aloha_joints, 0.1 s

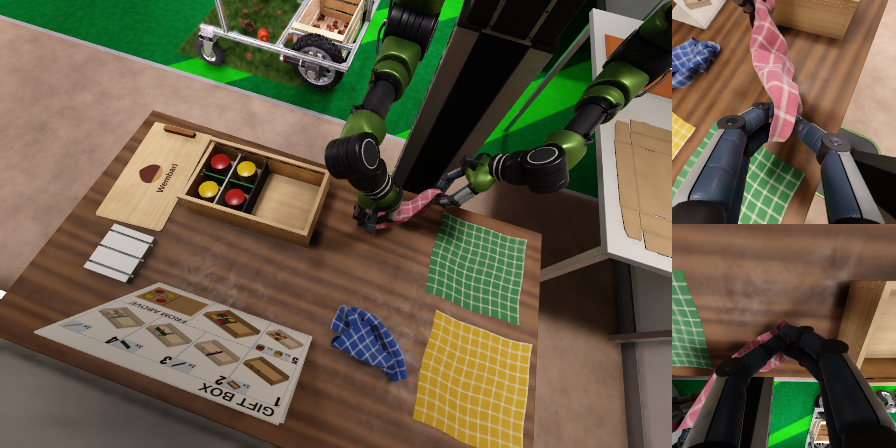R joints 2 -1 94 40 -98 84, 443 -164 162, 0 0 -100, 14 -99 0, 0, tips 0 -7 146, 12 5 148, -12 5 147. L joints -24 -21 103 47 -85 23, 315 -23 158, 37 -55 -75, -91 -38 -17, 0, tips 0 5 146, 12 -7 148, -12 -5 147. Torso joints 843. Base. Camera 777 -179 813, -41 -8 -91, -34 94 7
[-0.414, -0.367, 1.803, 0.823, -1.482, 0.398, 0.00, 0.000, 0.005, 0.146, 0.012, -0.007, 0.148, -0.012, -0.005, 0.147, 0.034, -0.026, 1.639, 0.693, -1.712, 1.459, 0.00, 0.000, -0.007, 0.146, 0.012, 0.005, 0.148, -0.012, 0.005, 0.147, 0.843, 0.000, 0.000, 0.000]

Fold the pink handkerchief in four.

[-0.416, -0.374, 1.816, 0.828, -1.475, 0.409, 0.00, 0.000, -0.008, 0.140, 0.012, 0.005, 0.142, -0.012, 0.005, 0.143, 0.038, -0.028, 1.651, 0.693, -1.724, 1.463, 0.00, 0.000, 0.006, 0.140, 0.012, -0.006, 0.143, -0.012, -0.004, 0.142, 0.843, 0.000, 0.000, 0.000]
